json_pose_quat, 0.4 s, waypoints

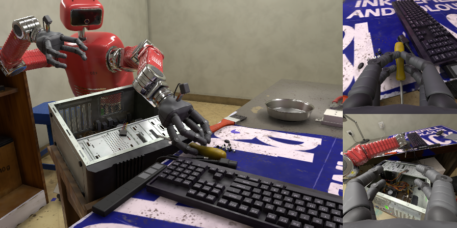R 612 331 953, 11 92 -37, 97 -18 -15, 70, tips 18 -43 146, 18 43 147, -18 43 147, -18 -43 147. L 746 820 777, 33 77 -55, 92 -40 0, 0, tips 18 7 147, 18 -5 146, -18 -14 147, -18 17 146. Camera 1417 1043 1104, -86 -39 -33, -41 91 -2
{"right": {"position": [0.612, 0.331, 0.953], "rotation": [0.404, -0.663, -0.496, -0.388], "gripper": 0.070, "thumb": [0.018, -0.043, 0.146], "index": [0.018, 0.043, 0.147], "middle": [-0.018, 0.043, 0.147], "ring": [-0.018, -0.043, 0.147]}, "left": {"position": [0.746, 0.820, 0.777], "rotation": [0.262, -0.735, -0.482, -0.398], "gripper": 0.000, "thumb": [0.018, 0.007, 0.147], "index": [0.018, -0.005, 0.146], "middle": [-0.018, -0.014, 0.147], "ring": [-0.018, 0.017, 0.146]}}

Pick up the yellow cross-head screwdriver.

{"right": {"gripper": 0.071, "thumb": [0.018, -0.044, 0.147]}, "left": {"position": [0.744, 0.816, 0.808], "thumb": [0.018, 0.005, 0.146], "index": [0.018, 0.000, 0.144], "middle": [-0.018, -0.009, 0.145], "ring": [-0.018, 0.012, 0.145]}}
